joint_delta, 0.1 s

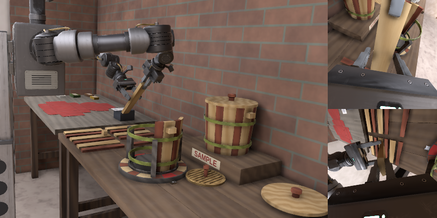R joints 99 25 -93 91 -57 34 -32, 523 -33 1116, -22 60 -77, 27 -72 -64, 16. L joints 88 39 -103 122 -24 -15 -90, 500 32 1047, 29 -76 -59, -94 -35 0, 63. Torso joints 792. Base. Camera -69 -1456 1311, 44 88 -20, 90 -44 6

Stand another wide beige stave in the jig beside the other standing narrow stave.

R501502501504501496500484 L501504500504499501500500
